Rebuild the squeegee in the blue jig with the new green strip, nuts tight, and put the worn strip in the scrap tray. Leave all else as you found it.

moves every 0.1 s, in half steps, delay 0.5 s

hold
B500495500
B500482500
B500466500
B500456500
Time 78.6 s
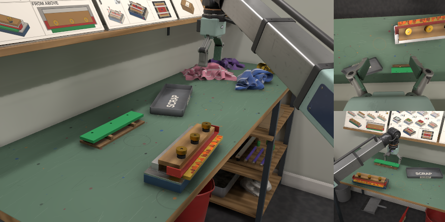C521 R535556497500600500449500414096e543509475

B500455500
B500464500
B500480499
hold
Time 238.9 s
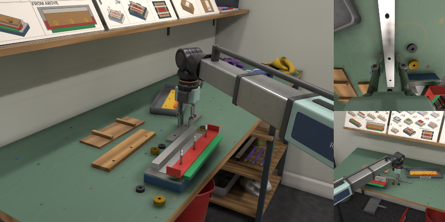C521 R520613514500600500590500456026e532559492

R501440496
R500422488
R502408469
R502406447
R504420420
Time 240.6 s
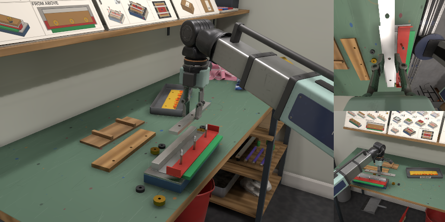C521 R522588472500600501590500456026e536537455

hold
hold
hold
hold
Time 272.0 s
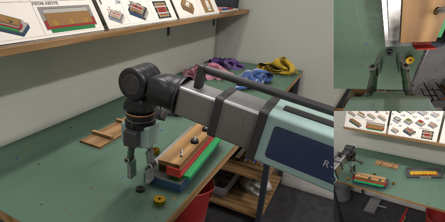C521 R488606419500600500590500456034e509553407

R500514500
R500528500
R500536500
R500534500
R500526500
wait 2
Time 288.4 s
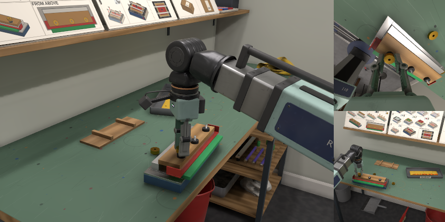C521 R513594433500600500487500599027e531544417

hold
R500500500500502500500
hold
hold
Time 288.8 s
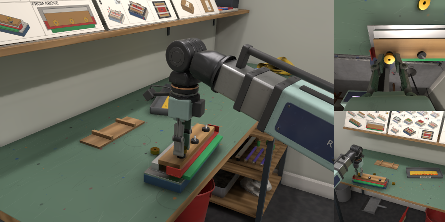C521 R513594433500600500543500590027e531544417

hold
R500500500500450500510
R500500500500400500500
R500500500500364500500
R500500500500354500500
R500500500500352500500
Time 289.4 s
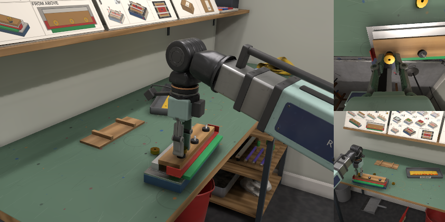C521 R513594433500600500545500589027e531544417

R500500500500350500500
R500500500500350500500
R500500500500350500500
R500500500500350500500
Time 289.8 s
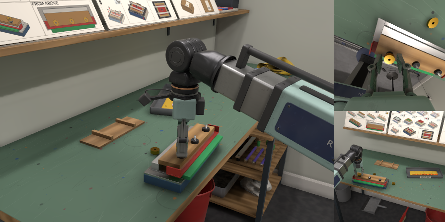C521 R513594433500600500502500600038e531544417

R500500500500350500500
R500500500500350500500
R500500500500350500500
R500500500500350500500
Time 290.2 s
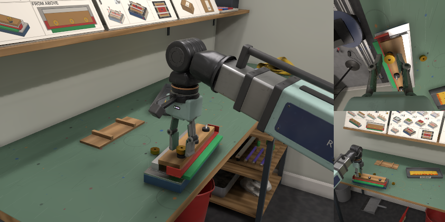C521 R513594433500600500424500565037e531544417

R500500500500350500500
R500500500500350500500
R500500500500350500500
R500500500500350500500
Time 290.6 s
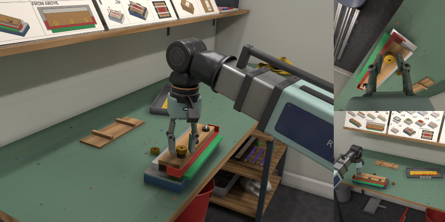C521 R513594433500600500402500482037e531544417

R500500500500350500500
R500502500502350500500
R500502500502350500500
R500500500502350500500
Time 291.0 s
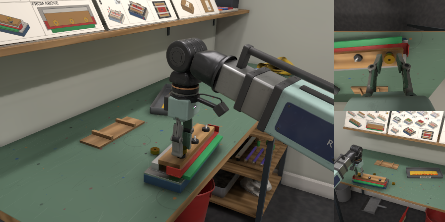C521 R513594433500600500463500407037e531544417

R500500500500358500500
R500500500500398500500
R500500500500454500484
R500500500500530500500
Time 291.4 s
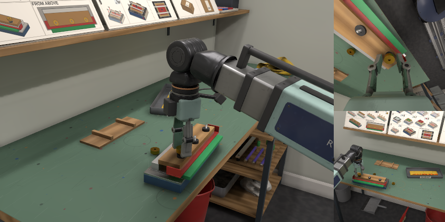C521 R513594433500600500549500413037e531544417

R500500500500592500500
R500500500500632500500
R500500500500646500500
R500500500500650500500
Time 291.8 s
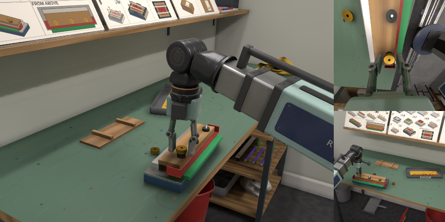C521 R513594433500600500595500468037e531544417

R500500500500650500500
R500500500500650500495
R500500500500650500500
R500500500500650500500
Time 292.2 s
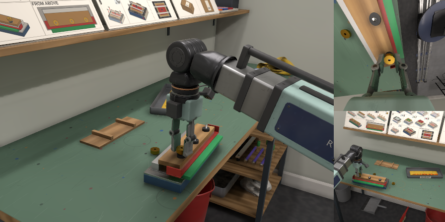C521 R513595433500600500567500426025e531544417

R500500500500650500500
R500500500500650500500
R500500500500650500500
R500500500500650500500
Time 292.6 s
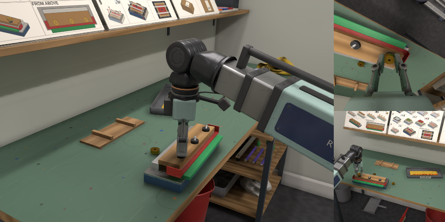C521 R513595433500600500485500401025e531544417

R500500500500650502500
R500500500500650502500
R500500500500652500500
R500500500500652500500
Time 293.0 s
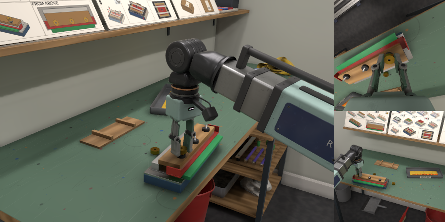C521 R513595433500600500420500441025e531544417

R500500500500650500500
R500500500500650500500
R500500500500650500500
R502500500500650500500
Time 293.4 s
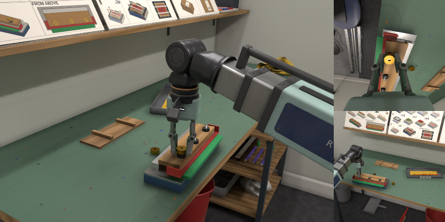C521 R512595433500600500403500525025e531544417

R502500500500642500500
R502500500500600500500
R502500500500554500500
hold
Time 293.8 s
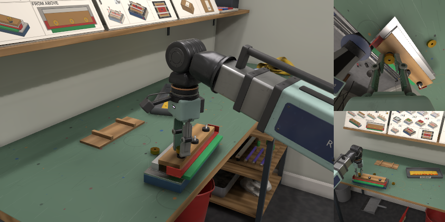C521 R512595433500600500469500595025e531544417

hold
hold
hold
R502500500500450500512
